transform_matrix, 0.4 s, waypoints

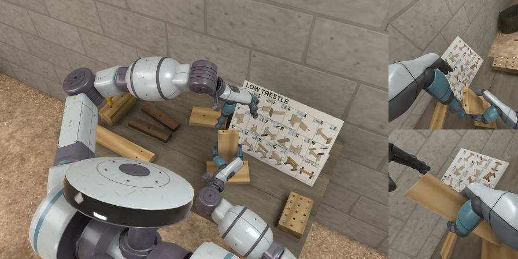R 663 55 152, 75 66 -1, 66 -75 -1, 26, tips 22 29 150, 30 82 151, 6 68 151. L 669 15 318, 1 0 -100, -80 61 0, 119, tips 21 14 152, 30 -128 154, 6 -129 155. Base. Camera -73 -300 1222, 53 36 -77, 51 -86 -4
right matrix: 0.011 0.657 0.753 0.663 0.001 -0.754 0.657 0.055 1.000 -0.007 -0.009 0.152; gripper: 0.026; thumb: 0.022 0.029 0.150; index: 0.030 0.082 0.151; middle: 0.006 0.068 0.151
left matrix: -0.605 -0.796 0.005 0.669 -0.796 0.605 -0.001 0.015 -0.002 -0.005 -1.000 0.318; gripper: 0.119; thumb: 0.021 0.014 0.152; index: 0.030 -0.128 0.154; middle: 0.006 -0.129 0.155
base: 0.000 0.000 0.000

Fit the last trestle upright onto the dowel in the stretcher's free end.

right matrix: 0.010 0.657 0.753 0.663 0.006 -0.753 0.657 0.055 1.000 -0.002 -0.011 0.152; gripper: 0.011; thumb: 0.026 0.073 0.134; index: 0.030 0.065 0.148; middle: 0.006 0.058 0.148
left matrix: -0.229 -0.973 0.006 0.767 -0.973 0.229 0.000 0.127 -0.001 -0.005 -1.000 0.285; thumb: 0.021 0.013 0.153; index: 0.030 -0.129 0.155; middle: 0.005 -0.129 0.155
